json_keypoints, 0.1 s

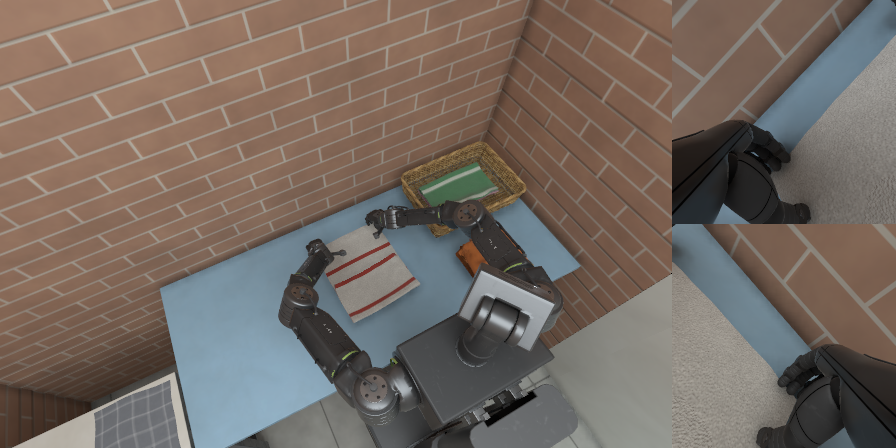R 657 -121 16, 0 0 -100, 99 15 0, 44, tips 13 11 104, 18 68 105, 4 68 105, -11 69 102, -23 70 92. L 652 115 16, 0 0 -100, -99 12 0, 43, tips 12 -12 104, 18 -68 105, 3 -68 105, -10 -69 102, -23 -69 92. Base. Camera -19 279 1328, 50 -18 -85, -45 -89 -7
{"right": {"points": [656.8, -121.3, 135.9, 625.3, -126.1, 15.9, 688.2, -116.3, 15.9], "thumb": [12.7, 11.4, 104.2], "index": [17.6, 67.6, 105.3], "middle": [3.5, 67.6, 105.1], "ring": [-10.8, 68.5, 102.5], "little": [-22.7, 69.7, 91.7]}, "left": {"points": [651.4, 114.7, 135.6, 620.3, 118.3, 15.6, 683.1, 110.9, 15.7], "thumb": [12.0, -11.7, 104.1], "index": [17.9, -67.6, 105.2], "middle": [3.2, -67.5, 105.2], "ring": [-10.3, -68.6, 102.5], "little": [-23.0, -69.3, 91.8]}, "base": [0.0, 0.0, 0.000]}

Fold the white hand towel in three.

{"right": {"points": [657.0, -121.2, 134.7, 625.6, -126.1, 14.7, 688.3, -116.3, 14.7], "thumb": [12.9, 11.8, 104.3], "index": [17.6, 67.0, 105.3], "middle": [3.5, 67.0, 105.1], "ring": [-10.8, 68.4, 102.5], "little": [-23.0, 70.0, 91.9]}, "left": {"points": [651.3, 114.8, 131.4, 619.9, 118.4, 11.3, 683.3, 110.9, 11.5], "thumb": [12.1, -11.5, 104.1], "index": [17.8, -67.2, 105.2], "middle": [3.2, -67.5, 105.3], "ring": [-10.4, -68.4, 102.4], "little": [-22.9, -69.3, 91.8]}, "base": [-0.2, 0.0, 0.000]}
